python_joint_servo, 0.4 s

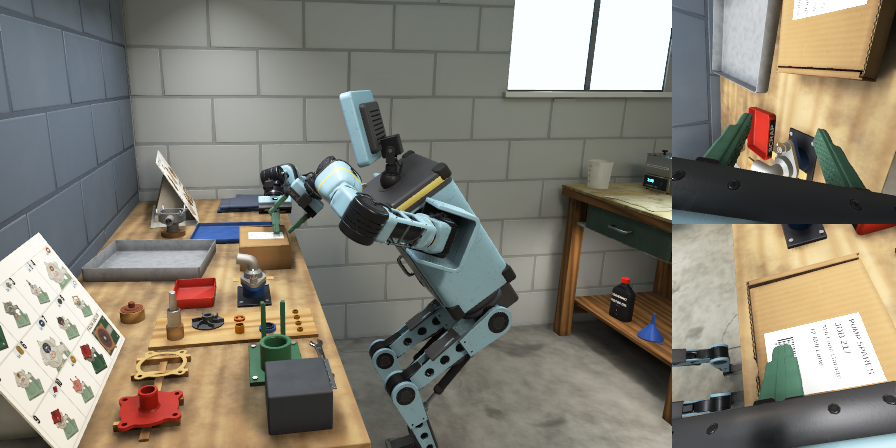R joints 125 44 -73 104 -66 69 -30, 521 -82 96, 1 67 -74, 100 -2 0, 0. L joints 145 38 -78 125 -108 90 -14, 518 106 179, 71 -13 -70, -68 13 -72, 70. Torso joints 270. Base. Camera 646 1644 578, -18 -95 -26, -98 18 1
right.servo_j([2.183, 0.766, -1.276, 1.807, -1.152, 1.208, -0.519])
right.gripper.move(0.000)
left.servo_j([2.530, 0.663, -1.356, 2.174, -1.887, 1.574, -0.252])
left.gripper.move(0.070)
torso.move(0.270)
base.move(0.000, 0.000, 0.000)

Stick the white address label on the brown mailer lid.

right.servo_j([2.173, 0.767, -1.279, 1.809, -1.159, 1.200, -0.524])
left.servo_j([2.529, 0.662, -1.357, 2.174, -1.888, 1.575, -0.251])
